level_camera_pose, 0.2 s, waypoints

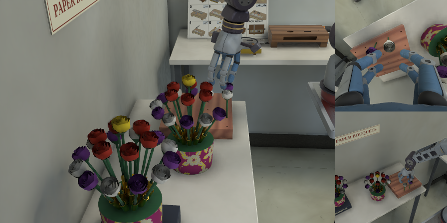R 139 447 1039, -16 99 3, -49 -6 -87, 40, tips 18 -28 147, 18 28 147, -18 28 146, -18 -28 146. Camera 575, -2 47 88, 100 5 0
R535612510484599503451494413040t500500500i500500500m500500500r500500500

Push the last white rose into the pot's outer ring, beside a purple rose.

R535619510487599507451500413040i500501501r500501500
